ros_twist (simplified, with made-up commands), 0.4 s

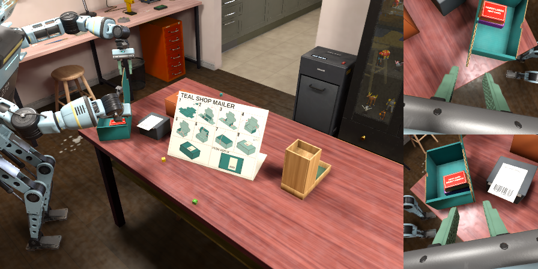R 637 -220 192, 1 72 -69, 100 -1 1, 40. L 636 174 222, 0 -43 -90, -100 0 0, 41. Base. Camera 870 -1564 1006, 7 81 -58, 99 -12 -3

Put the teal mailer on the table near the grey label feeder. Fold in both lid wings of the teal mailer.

right_twist: {linear: {x: 0.001, y: 0.025, z: -0.022}, angular: {x: 0.00, y: 0.00, z: 0.00}}
right_gripper: {position: 0.036}
left_twist: {linear: {x: 0.004, y: -0.014, z: -0.029}, angular: {x: 0.00, y: 0.00, z: 0.00}}
left_gripper: {position: 0.037}
cmd_vel: {linear: {x: 0.000, y: 0.000}, angular: {z: 0.000}}
